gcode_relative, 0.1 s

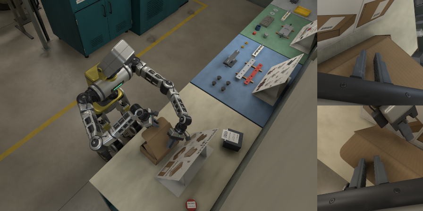R 465 -12 207, 42 41 -81, 70 -72 0, 16. L 599 -42 115, 0 -66 -75, -55 -63 55, 16. Base. Camera 877 -606 1444, -33 47 -82, 77 64 6

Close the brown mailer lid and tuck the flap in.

T1 G91 G1 X-0.9 Y0.7 Z-1.5 A0.1 B-0.5 C-1.4 S16.0
